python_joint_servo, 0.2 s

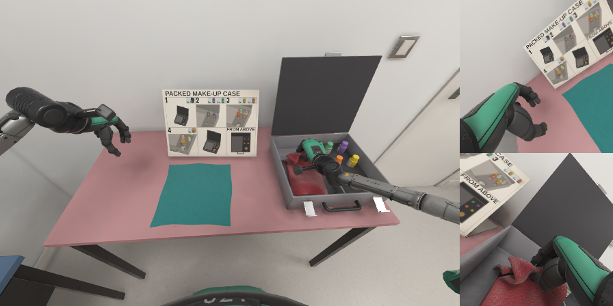R joints 45 57 -77 82 -39 -28 118, 606 -334 77, 57 -2 -82, 82 1 57, 7, tips 8 28 124, 22 48 125, 2 51 127, -13 51 123, -28 50 110. L joints 28 62 -21 114 52 -74 31, 496 305 250, 0 -2 -100, -100 3 0, 42, tips 15 -18 124, 23 -75 125, 6 -75 125, -10 -41 65, -22 -39 59. Torso joints 355. Base. Head -3 44. Camera 95 -4 614, 70 -4 -72, -5 -100 0
right.servo_j([0.783, 0.997, -1.340, 1.425, -0.689, -0.486, 2.056])
right.gripper.move(0.007)
right.move_thumb(0.008, 0.028, 0.124)
right.move_index(0.022, 0.048, 0.125)
right.move_middle(0.002, 0.051, 0.127)
right.move_ring(-0.013, 0.051, 0.123)
right.move_little(-0.028, 0.050, 0.110)
left.servo_j([0.495, 1.083, -0.373, 1.986, 0.911, -1.290, 0.536])
left.gripper.move(0.042)
left.move_thumb(0.015, -0.018, 0.124)
left.move_index(0.023, -0.075, 0.125)
left.move_middle(0.006, -0.075, 0.125)
left.move_ring(-0.010, -0.041, 0.065)
left.move_little(-0.022, -0.039, 0.059)
torso.move(0.355)
base.move(0.000, 0.000, 0.000)
head.move(-0.052, 0.769)

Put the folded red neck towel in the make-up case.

right.servo_j([0.791, 0.980, -1.335, 1.398, -0.688, -0.473, 2.052])
right.gripper.move(0.029)
right.move_thumb(0.015, 0.019, 0.125)
right.move_index(0.023, 0.075, 0.126)
right.move_middle(0.002, 0.073, 0.125)
right.move_ring(-0.013, 0.077, 0.123)
right.move_little(-0.029, 0.074, 0.111)
left.servo_j([0.474, 1.043, -0.403, 1.993, 0.884, -1.255, 0.542])
left.gripper.move(0.035)
left.move_thumb(0.015, -0.020, 0.124)
left.move_index(0.023, -0.074, 0.125)
left.move_middle(0.006, -0.074, 0.125)
left.move_ring(-0.010, -0.040, 0.065)
left.move_little(-0.021, -0.039, 0.059)
head.move(-0.053, 0.768)
